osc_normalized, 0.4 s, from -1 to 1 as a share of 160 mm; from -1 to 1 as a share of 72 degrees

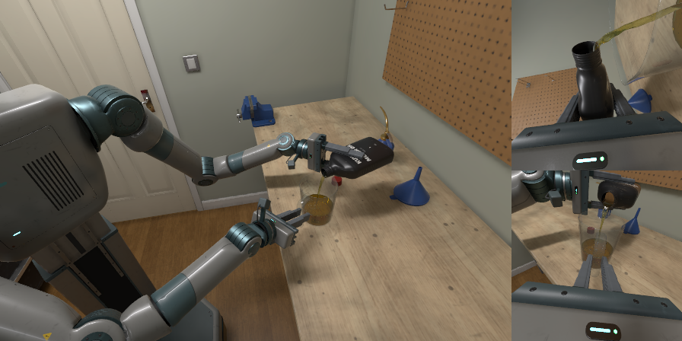R 468 492 79, 10 90 -42, 99 -11 0, 21. L 556 687 187, 100 6 1, 1 4 -100, 56. Camera 760 -1 718, -54 57 -62, 78 62 -11

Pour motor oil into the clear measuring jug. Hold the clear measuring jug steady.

[0.000, 0.000, 0.000, 0.000, 0.000, 0.000, 0.99, -0.006, -0.014, 0.006, -0.175, 0.086, 0.000, 0.29]
